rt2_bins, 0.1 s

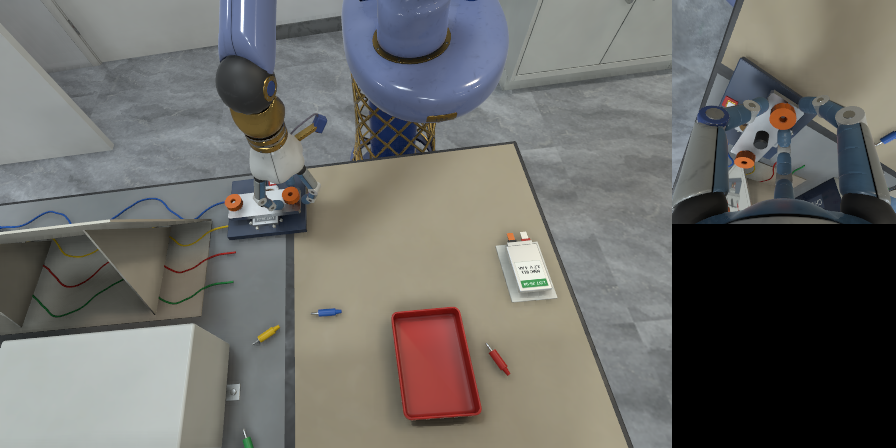R 378 -266 54, 0 0 -100, 100 9 0, 40, tips 0 -28 146, 24 14 146, -24 14 146. Base. Camera 773 -142 620, -49 -7 -87, 6 99 -12

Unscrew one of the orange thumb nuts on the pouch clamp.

0 128 128 128 128 128 84 182 128 128 128 128 128 128 128 128 128 128 128 128
